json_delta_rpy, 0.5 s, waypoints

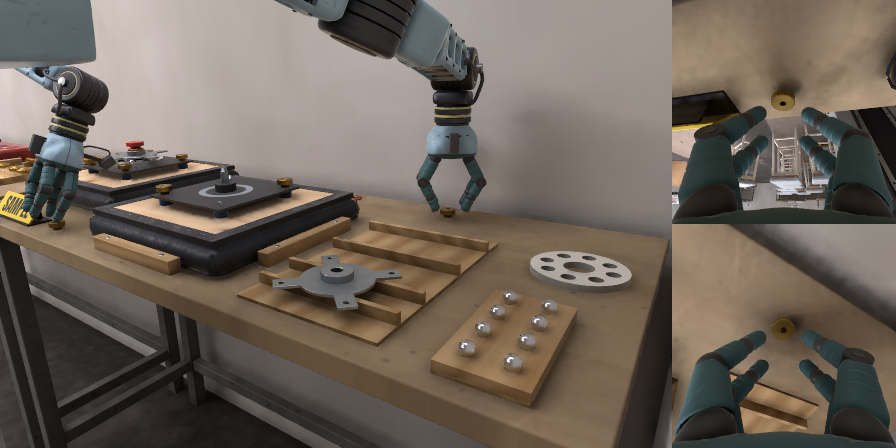R 592 -331 35, 0 0 -100, 48 -88 0, 36, tips 19 -26 131, 19 26 131, -19 25 131, -19 -26 131. L 163 243 41, -43 8 -90, -18 -98 0, 35, tips 18 26 131, 19 -26 131, -19 -26 131, -19 26 131. Base. Camera -182 -669 255, 76 58 -30, 60 -80 -3

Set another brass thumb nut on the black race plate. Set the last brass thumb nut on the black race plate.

{"right": {"position": {"x": 2.9, "y": 0.7, "z": -18.3}, "rotation": {"roll": 0.5, "pitch": 0.1, "yaw": 0.5}, "thumb": {"thumb_x": -0.2, "thumb_y": -0.2, "thumb_z": 0.1}, "index": {"index_x": 0.0, "index_y": 0.0, "index_z": -0.1}, "middle": {"middle_x": 0.0, "middle_y": -0.6, "middle_z": 0.2}, "ring": {"ring_x": 0.0, "ring_y": -0.1, "ring_z": 0.0}}, "left": {"position": {"x": 1.5, "y": -0.4, "z": -16.8}, "rotation": {"roll": 0.0, "pitch": -0.5, "yaw": 0.0}, "thumb": {"thumb_x": 0.0, "thumb_y": 0.1, "thumb_z": 0.0}, "index": {"index_x": 0.0, "index_y": -0.2, "index_z": 0.0}, "middle": {"middle_x": 0.0, "middle_y": 0.7, "middle_z": 0.0}, "ring": {"ring_x": 0.0, "ring_y": 0.1, "ring_z": 0.0}}, "base": {"forward": -0.1, "left": 0.0, "turn_left": 0.0}}
